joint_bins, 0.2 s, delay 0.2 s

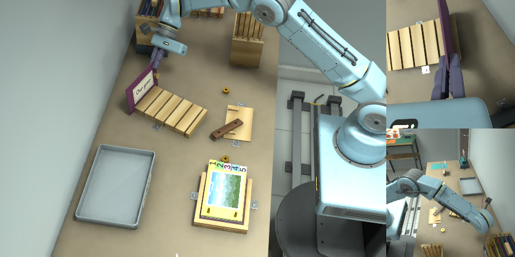R joints 19 54 -7 67 31 88 40, 708 -110 904, 25 70 -67, 92 -38 -5, 3. Torso joints 444. Camera 474 866 1859, 7 -62 -78, -99 -14 3

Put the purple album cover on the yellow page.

128 128 128 127 128 129 129 0 128
